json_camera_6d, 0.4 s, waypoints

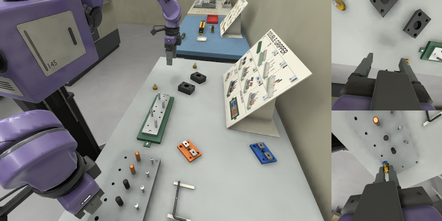R -161 197 332, 1 73 68, 82 39 -43, 14. L 30 -268 804, 1 73 68, -27 66 -71, 76. Base. Camera 471, 0 -73 -68
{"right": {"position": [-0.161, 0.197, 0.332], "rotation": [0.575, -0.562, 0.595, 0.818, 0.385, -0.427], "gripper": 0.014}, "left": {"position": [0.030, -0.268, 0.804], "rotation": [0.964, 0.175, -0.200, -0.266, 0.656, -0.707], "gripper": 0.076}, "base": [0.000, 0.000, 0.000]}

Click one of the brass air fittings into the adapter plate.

{"right": {"position": [-0.128, 0.109, 0.355], "rotation": [0.647, -0.608, 0.460, 0.755, 0.427, -0.498], "gripper": 0.000}, "left": {"position": [0.033, -0.263, 0.781], "rotation": [0.967, 0.206, -0.149, -0.248, 0.627, -0.738], "gripper": 0.029}, "base": [0.000, 0.000, 0.000]}
